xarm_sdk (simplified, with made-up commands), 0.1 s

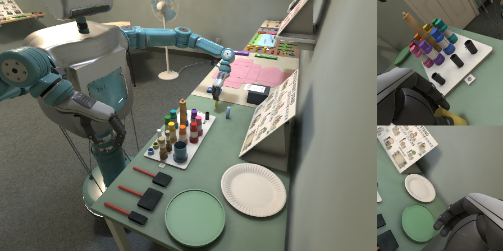R 488 -333 1073, 0 0 -100, 92 39 0, 36, tips 15 21 124, 22 72 125, 4 72 125. L 527 381 839, 1 0 -100, -3 100 0, 10, tips 15 -35 124, 22 -59 125, 4 -60 125. Base. Camera 854 -592 1419, -37 71 -61, 89 45 -1
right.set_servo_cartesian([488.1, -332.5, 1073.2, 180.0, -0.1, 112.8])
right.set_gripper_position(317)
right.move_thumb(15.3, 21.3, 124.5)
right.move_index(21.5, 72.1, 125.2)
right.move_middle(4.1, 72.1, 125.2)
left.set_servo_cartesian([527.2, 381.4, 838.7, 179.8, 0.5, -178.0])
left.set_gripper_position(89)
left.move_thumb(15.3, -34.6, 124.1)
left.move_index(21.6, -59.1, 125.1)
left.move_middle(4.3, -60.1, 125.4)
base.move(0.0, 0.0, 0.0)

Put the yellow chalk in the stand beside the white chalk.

right.set_servo_cartesian([488.1, -332.6, 1073.2, 180.0, -0.1, 112.8])
right.set_gripper_position(322)
right.move_thumb(15.4, 20.8, 124.5)
right.move_middle(4.2, 71.3, 125.2)
left.set_servo_cartesian([524.8, 377.9, 876.6, 179.6, 0.0, -181.0])
left.set_gripper_position(0)
left.move_thumb(16.1, -43.9, 121.5)
left.move_index(21.2, -54.0, 123.5)
left.move_middle(4.7, -56.4, 124.0)
base.move(0.3, 0.0, 0.0)
